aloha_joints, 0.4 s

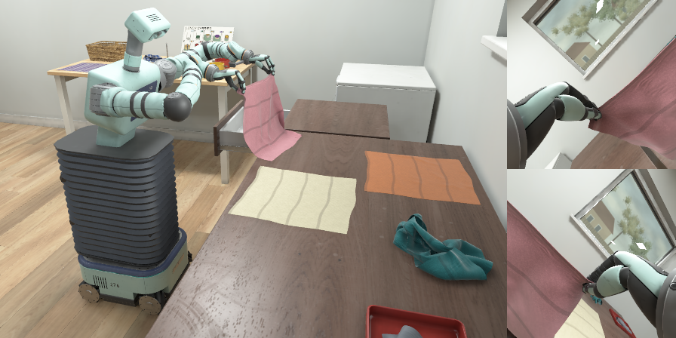R joints 103 38 -56 120 80 -148 141, 566 -22 1042, 62 -6 -78, 78 -8 62, 0, tips 9 33 104, 15 39 104, 2 42 105. L joints 81 94 -46 123 57 -54 81, 615 261 1046, 61 -10 -78, -77 13 -62, 0, tips 15 -39 105, 16 -46 106, 4 -37 105. Torso joints 122. Base. Camera 973 -1470 1437, -22 88 -43, 97 24 0
[1.407, 1.645, -0.802, 2.146, 0.992, -0.947, 1.417, 0.00, 0.015, -0.039, 0.105, 0.016, -0.046, 0.106, 0.004, -0.037, 0.105, 1.795, 0.670, -0.986, 2.094, 1.396, -2.584, 2.468, 0.00, 0.009, 0.033, 0.104, 0.015, 0.039, 0.104, 0.002, 0.042, 0.105, 0.122, 0.000, 0.000, 0.000]

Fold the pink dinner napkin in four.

[1.519, 1.725, -0.824, 1.963, 1.454, -0.824, 0.917, 0.00, 0.015, -0.055, 0.098, 0.016, -0.032, 0.101, 0.004, -0.033, 0.103, 2.154, 0.640, -1.159, 1.934, 1.762, -2.566, 2.663, 0.00, 0.014, 0.049, 0.099, 0.016, 0.030, 0.101, 0.004, 0.036, 0.102, 0.124, 0.000, 0.000, 0.000]
